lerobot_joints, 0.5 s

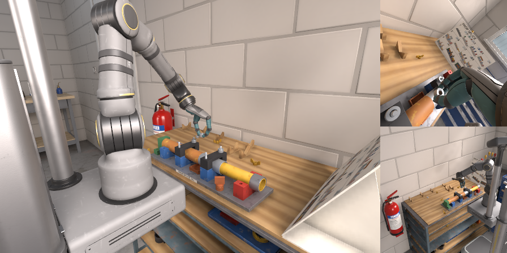R joints -69 7 -44 124 -36 62 119, 390 49 166, 1 0 -100, 30 -96 0, 13, tips 13 25 105, 17 51 106, 3 49 105. Torso joints 575. Base. Camera -129 -468 411, 63 72 -28, 74 -67 -4
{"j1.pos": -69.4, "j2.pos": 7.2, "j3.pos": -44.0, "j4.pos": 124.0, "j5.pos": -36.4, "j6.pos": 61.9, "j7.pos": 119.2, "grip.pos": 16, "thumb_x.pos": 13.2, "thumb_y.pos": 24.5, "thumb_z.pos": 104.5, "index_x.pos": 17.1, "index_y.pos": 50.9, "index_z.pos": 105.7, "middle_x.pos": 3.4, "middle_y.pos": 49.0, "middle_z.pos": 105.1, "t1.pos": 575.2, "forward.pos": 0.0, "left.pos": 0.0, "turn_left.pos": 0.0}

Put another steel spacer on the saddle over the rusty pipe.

{"j1.pos": -75.1, "j2.pos": 14.8, "j3.pos": -36.9, "j4.pos": 118.6, "j5.pos": -20.5, "j6.pos": 74.5, "j7.pos": 137.5, "grip.pos": 0, "thumb_x.pos": 14.7, "thumb_y.pos": 37.8, "thumb_z.pos": 100.5, "index_x.pos": 16.9, "index_y.pos": 40.8, "index_z.pos": 102.7, "middle_x.pos": 3.8, "middle_y.pos": 45.9, "middle_z.pos": 103.5, "t1.pos": 575.2, "forward.pos": 0.0, "left.pos": -0.2, "turn_left.pos": 0.0}
